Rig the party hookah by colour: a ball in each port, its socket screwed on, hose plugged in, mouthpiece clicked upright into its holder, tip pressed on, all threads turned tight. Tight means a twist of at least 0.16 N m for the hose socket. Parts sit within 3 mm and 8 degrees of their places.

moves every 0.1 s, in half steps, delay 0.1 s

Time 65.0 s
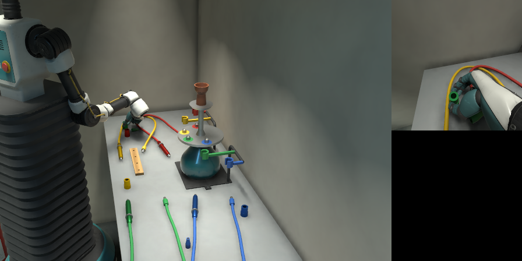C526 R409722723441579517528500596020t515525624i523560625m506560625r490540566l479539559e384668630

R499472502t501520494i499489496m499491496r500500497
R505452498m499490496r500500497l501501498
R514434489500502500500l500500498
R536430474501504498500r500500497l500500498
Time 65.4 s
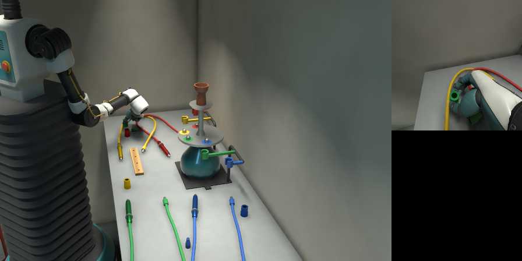C526 R410717723441579517528500596017t515527624i524559625m506560625r490540562l479539556e384669629

R560438457501506498500t503519495i497490497l500500498
R574442444501508498500
R574440439499508497500r499501497l500501498
R565432439499506497500
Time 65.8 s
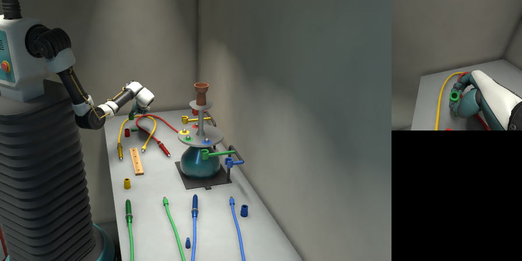C526 R421704715443580520533499595017t515527624i524559626m506560625r491540559l479540554e393668619

R556426439497502496500
R543424443496500498500r500501499l500501499
R527430451496498498500
R514448464496498500500
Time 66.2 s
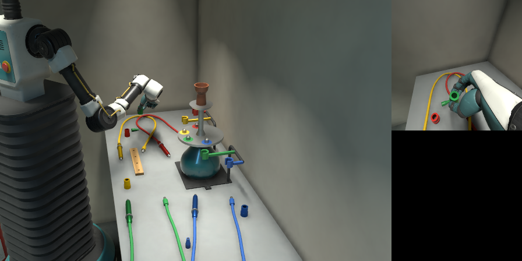C526 R434690702445581520535500594018t516527624i523559626m506559625r490541557l478541552e408661604

R504474484t501520494r500501499l500501499
hold
hold
hold
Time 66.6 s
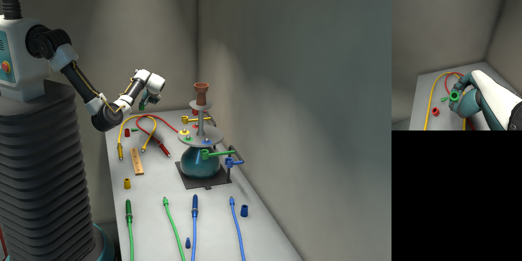C526 R436684698445582518534502594017t515527624i523559626m506560625r490542556l478542551e414656598

hold
B500500499
B499499492
B498496480
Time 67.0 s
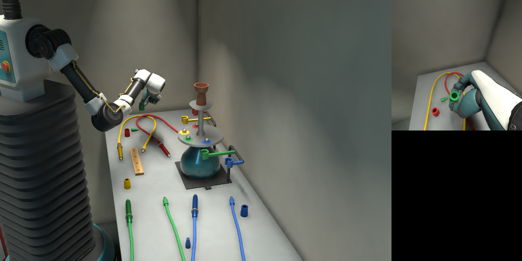C526 R436684697445582519535502594017t515527624i523559626m506560625r490542556l478542551e414656598

B496493465
B495491451
B494489440
B493487433
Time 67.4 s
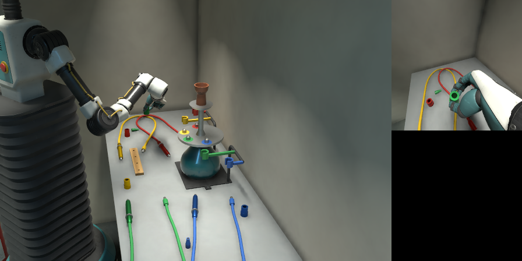C526 R445684681448582525545502589017t515527624i523559626m506560625r490542556l478542551e411656587

B492486427
B492486426
B492487428
B492488433
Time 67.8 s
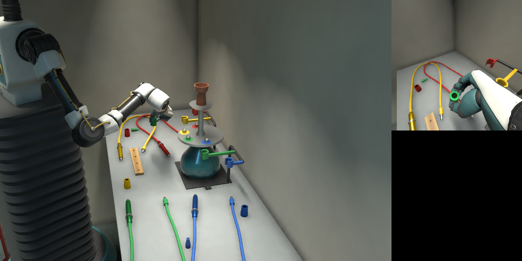C526 R456684649454582535563502577017t515527624i523559626m506560625r490542556l478542551e403656565

B493489441
B495491451
B497494465
B498496480
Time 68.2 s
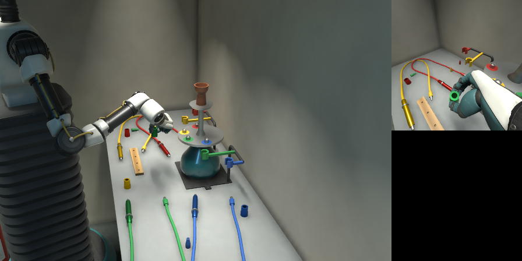C526 R458684623461582543575502566017t515527624i523559626m506560625r490542556l478542551e392656547

hold
hold
hold
hold
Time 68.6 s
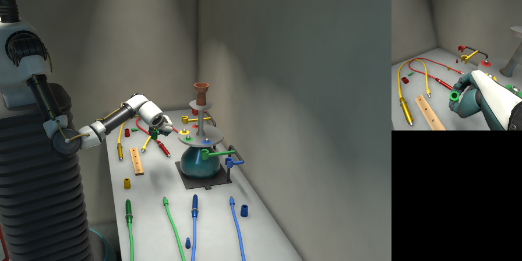C526 R459684620462582543577502564017t515527624i523559626m506560625r490542556l478542551e389656544

hold
R509480473499502497500
R522462444497506496500
R533442427497508496500
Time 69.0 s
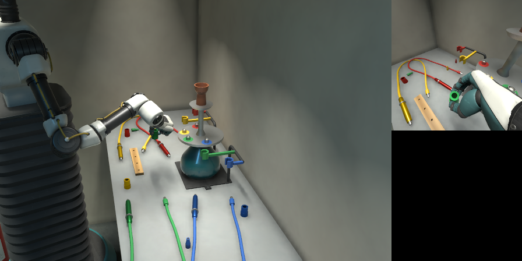C526 R460681616463582543577501563017t515527624i523559626m506560625r490542556l478542551e390655542

R540434426497508496500
R556438435498510495500
R576452445497510494500
R594474463498510495500
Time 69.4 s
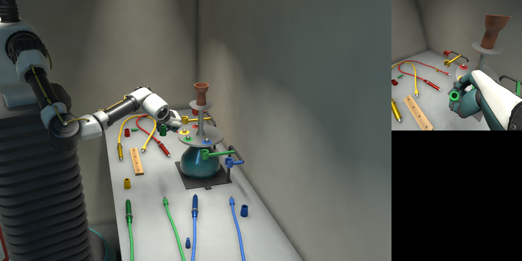C526 R471670601469584544581500558017t515527624i523559626m506560625r490542556l478542551e397636524

R603492483499508497500
R590506513502502501500
R568508535503496504500
R535506532501496503500
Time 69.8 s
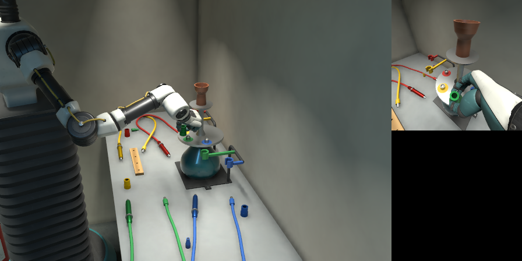C526 R491669599471584546583499555017t515527624i523559626m506560625r490542556l478542551e407640538

R509500514499498502500
hold
hold
hold
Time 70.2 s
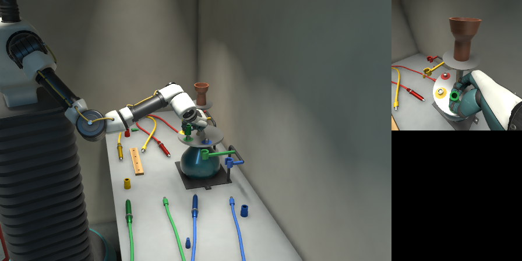C526 R494669602469584545582500557017t515527624i523559626m506560625r490542556l478542551e412642547

R498496504
R499496506
R497496505
hold
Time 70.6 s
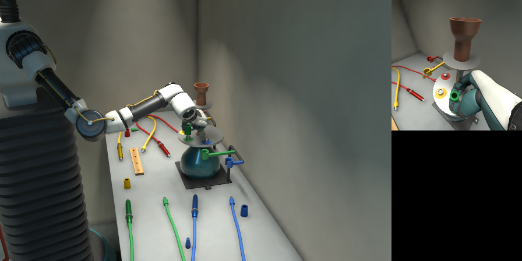C526 R494669602469584545583500557017t515527624i523559626m506560625r490542556l478542551e412642548

hold
hold
R498504495
R500512491
R499518493
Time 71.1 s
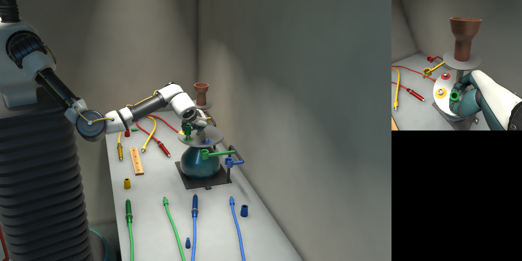C526 R494670602469584545583500556017t515527624i523559626m506560625r490542556l478542551e412642548

R499518497
R497514501
hold
hold
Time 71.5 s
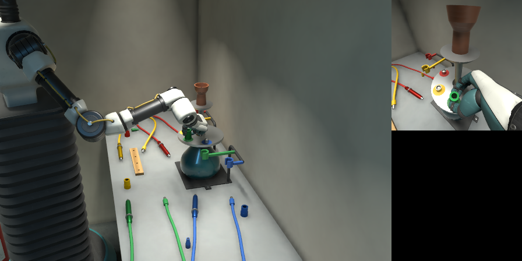C526 R494674600469584545583500556018t515526624i523558626m506559625r490542556l478542551e412642548

R496500500500516500500t503522493i498490496r500501500
R494500499499534502500
R491500495497554501500
R490502497497570501500
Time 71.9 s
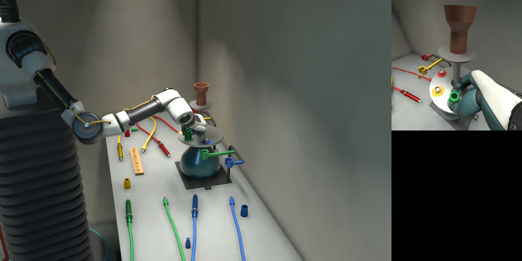C526 R494674600474584548588500547018t515526624i523558625m506560625r490543556l478542551e408644545

R488502498500578500500
R487502500502578501500
R488500501500576500500
R487500503500578500500
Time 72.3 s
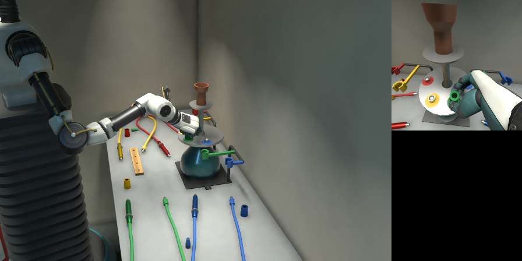C526 R494674600502584555600500496018t514527624i523559626m506560625r490543556l478542551e395652543

R488500505500582500500
R488500505501586503500
R487500507501590503500
R489502508499592502500
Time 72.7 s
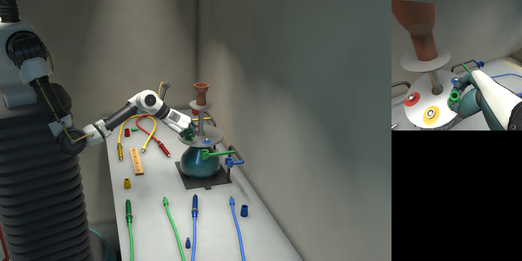C526 R493674599532584545582500442018t514527624i523559626m506560625r490543556l478542551e388664564

R488502510499596502500
R489502512500600500500
R491502513500600500500
R493502514502594501500
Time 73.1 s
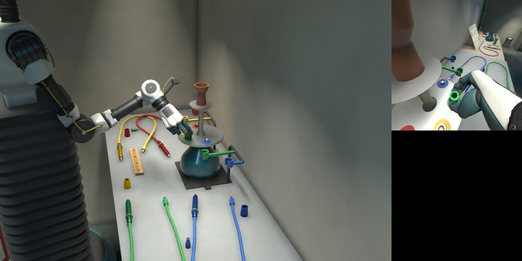C526 R493674600553584514526500404018t515527624i523559626m506561625r490543556l478542551e390664593

R494500512502582501500t504520494i499488496
R494500511500562500500
R495500506499532502500
R495500504502510501500
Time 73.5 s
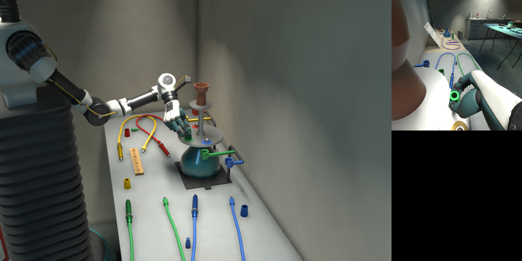C526 R492674600552583483469499405017t515527624i524559626m506561625r490543556l478542551e402653607

hold
hold
R496500503502496501500t502512497i498493498m499493498
R496500503502492501500t500502500i500499500m500499500
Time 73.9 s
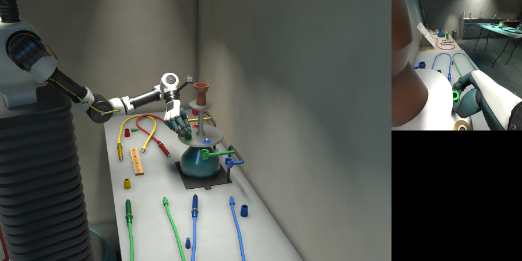C526 R492674600551584481465500406017t516527624i525559626m506561625r490543556l478542551e403652608

R496500503502480501500t500498500i500502500m500502500
R497500501502464501500t500496500i500503500m500504500
R498500495501436498500t500495500i500504500m500505500
R500500491501410498500t500497500i500502499
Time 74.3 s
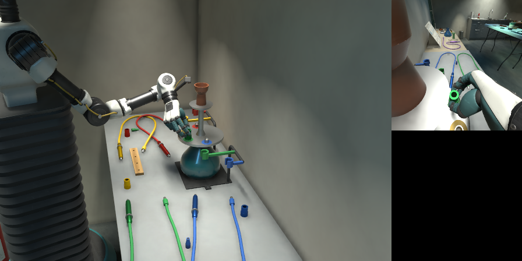C526 R492674601553584488479500402022t516526624i525563626m506563625r490543556l478542551e400655605

R503498490500396500500t500500499
R505494491501394498500t500502500m500501500
R504492493501398498500
R502492496501404498500i499504500m500501500r500499502l500499501
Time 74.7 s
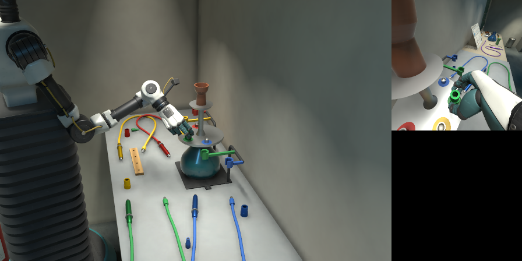C526 R493674600548584526547501412027t516524624i525565625m506567625r490543556l478542551e388666586

R503492499501410498500t499501500r500500504l501498505
R503494499500414500500i499503500r500499504l500498503
R504496500500418500500r500498507l501498505
R507496499500420500500l500500503
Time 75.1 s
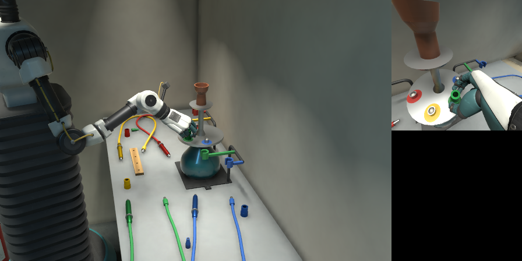C526 R493674600522584549591500459028t515525624i524568625m506568625r490543559l478540554e389662556

R507496499502422501500
R507494499502424501500r500500502l500500502
R509494500500424500500
R508494502500424500500r500500501
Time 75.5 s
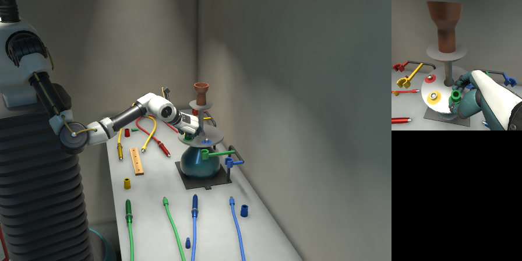C526 R493674600492584554599500515028t515525624i524568625m506568625r490540565l478540557e399649541

R507494504500424500500l501500501
R504494505500428500500
R503494508501436498500
R499494506501462498500l500499501
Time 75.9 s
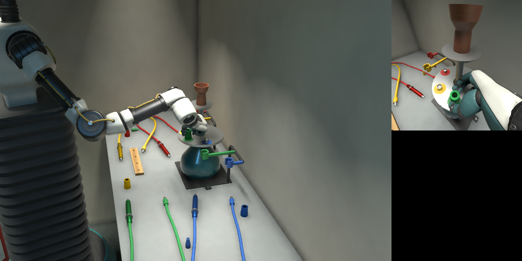C526 R494674600465584542577501564028t515525624i524568625m506568625r490540566l479540559e414641551

R496494503500486500500
Rt500502500
hold
Rt500501500
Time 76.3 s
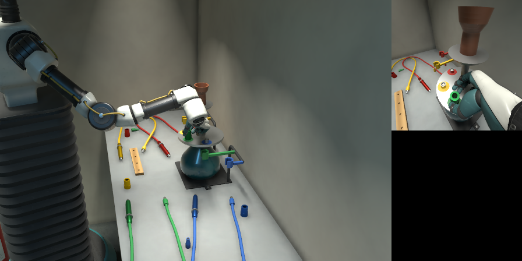C526 R494673601458584535565500576028t515525624i524568625m506568625r490540566l479539560e420638557

hold
hold
R496498500
hold
hold
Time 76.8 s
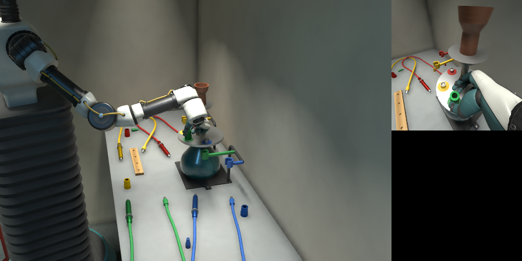C526 R494674600458584535565500576027t515526624i524568625m506568625r490540566l479539560e420638557

hold
R497494501500504500500t500504500i500495500m500495500
R497494501500508500500
R496496500500516500500i500495500m500495500
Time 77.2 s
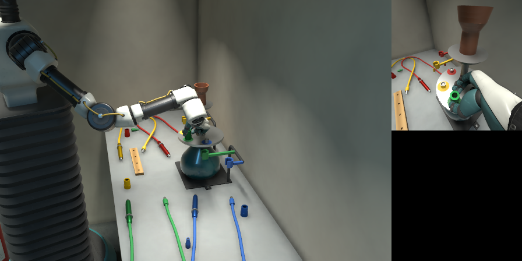C526 R494674600459584536567500575024t515527624i524566625m506566625r490540566l479539560e419638557

R495498497500528500500t500499500i500495500m500495500
R493498496498550499500i500495500m500499500
R491498495498568499500t500501500i500499500
R488498498500576500500t501511498i499497499m500496498r500500499l500501499
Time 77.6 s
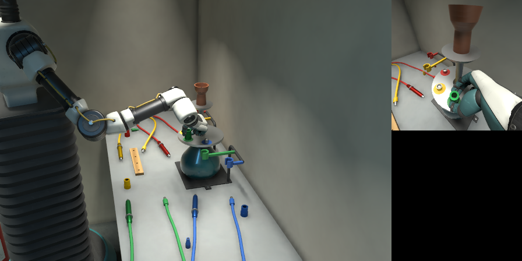C526 R494674600470584545584501554021t514526624i524561626m507563626r490540566l479539560e412642549

R488498498500578500500t502518495i498493497m499491496r500500497l501500497
R488498501501576498500t503522493i498489496m499488495
R489498503501576498500t503520494m499487495r500500497l501500497
R489498503500576500500t503519494r500500497l501500497
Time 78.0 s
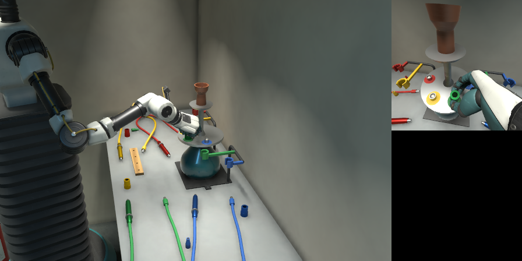C526 R493674600499584554600500502017t514530624i524561625m506563626r490540563l479539557e397650541

R489498503500580500500
R491498504500582500500r500500497l500500498
R490498506501586503500r500500497l500500498
R492500507501592503500
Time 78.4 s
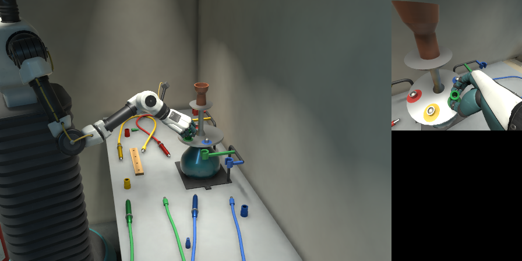C526 R493674600529584546585499447017t514530624i524561625m506563626r491540560l479539554e388663558

R491500509499594502500t504519494r499501498l500501498
R492500512499596502500
R494500512499596502500
R495500513499596502500m499489495r500501499l500501499
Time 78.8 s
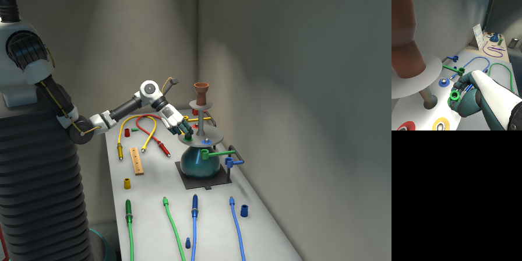C526 R493674600552583518532500405017t514529624i524561625m506562626r490541558l479540552e388665588

R496498512499590502500
R496498512501578503500
R497498510502560501500r500501499l500501499
R497498505500530500500
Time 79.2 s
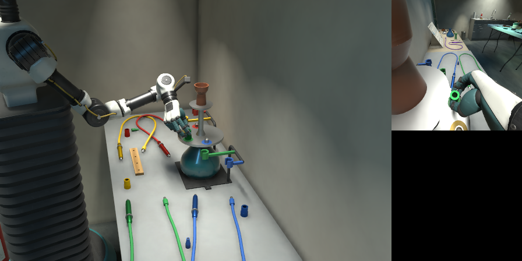C526 R492674601553584485473500404017t514529624i524561625m506562625r490542557l478541551e400655605

hold
R496496503502500501500
hold
hold
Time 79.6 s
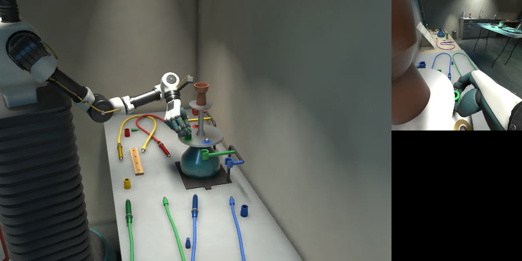C526 R492674601551584481465500406017t515529624i524561625m506562625r490542556l478542551e404651608

R496498503500496500500t502512497i498494498m500493498
R496498503500490500500t500502500i500499500m500499500
R497498501502478501500t500498500i500502500m500502500
R496498498503464499500t500496500i500503500m500504500
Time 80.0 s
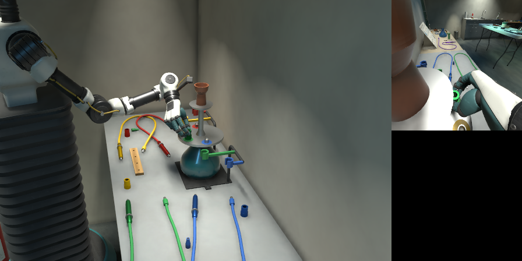C526 R492674601552584483469499405019t515529624i524562626m506563625r490542556l478542551e403652607

R498498495501436498500i500503500m500504500
R500498491500410500500
R499498488500398500500i500501499
R501496489501394498500
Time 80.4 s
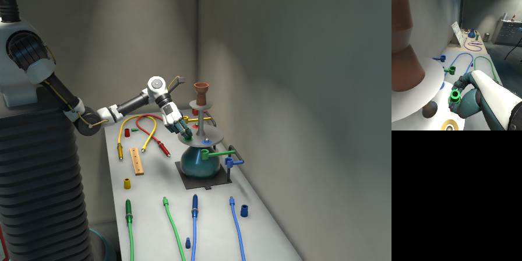C526 R493674600553584511520501402026t515525624i524566626m506567625r490542556l478542551e393661598

R502494492501398498500i500502500r500499502l500499501
R503494495499404497500t500501500m500501500r500499504l500499504
R504494497501410498500l500499503
R505496498500416500500i499501500r500499507l501498505
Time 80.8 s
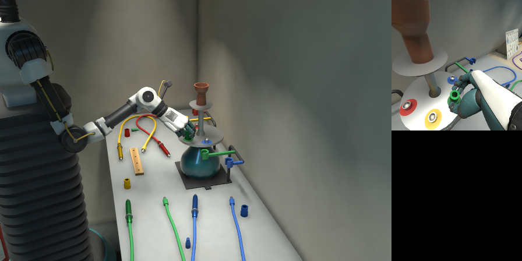C526 R493674600533584543580500440027t515525624i525567626m506567625r490541559l478541553e387666571

R507496499500420500500i499500500r500499505l500500503
R507498499499422502500r500499505l500500503
R507496499501422503500l500500503
R508496497502424501500l500500502
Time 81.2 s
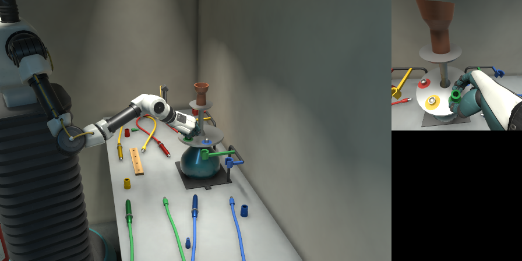C526 R493674600503584554600500494027t515526624i524568626m506568625r490540565l478540557e393655545

R510496498502424501500l501499502
R509496500500424500500
R507494504500424500500
R506494505500428500500
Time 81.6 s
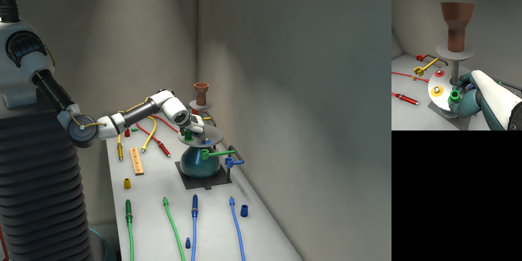C526 R494674600474584548588500547027t515526624i524568626m506568625r490540566l479539559e406645543

R503494506500436500500
R499494506501462498500
hold
hold
